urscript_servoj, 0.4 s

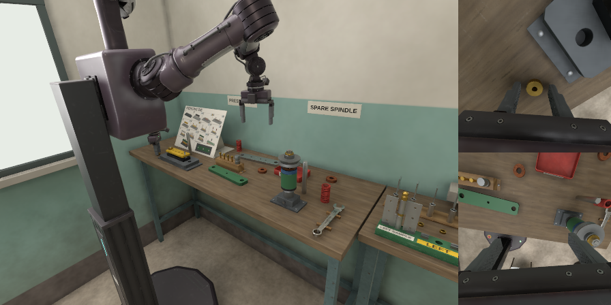R joints 136 53 -132 115 -77 22 -51, 437 -273 318, 0 0 -100, 26 -97 0, 110. L joints 80 77 -122 83 -49 2 -127, 372 517 23, 0 0 -100, -70 -71 0, 45. Torso joints 869. Base. Camera -292 -857 561, 64 67 -37, 70 -71 -8
servoj([2.3747, 0.9332, -2.2965, 2.0000, -1.3484, 0.3886, -0.8887]) # right
rq_move(0) # right
servoj([1.3984, 1.3394, -2.1225, 1.4475, -0.8509, 0.0367, -2.2134]) # left
rq_move(150) # left
set_torso([0.869])
set_base([0.000, 0.000, 0.0000])

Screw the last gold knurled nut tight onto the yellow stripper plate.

servoj([2.3752, 0.9337, -2.2965, 2.0011, -1.3487, 0.3883, -0.8881]) # right
servoj([1.3809, 1.3268, -2.1252, 1.4353, -0.8299, 0.0401, -2.2087]) # left
set_base([0.000, 0.000, 0.0003])
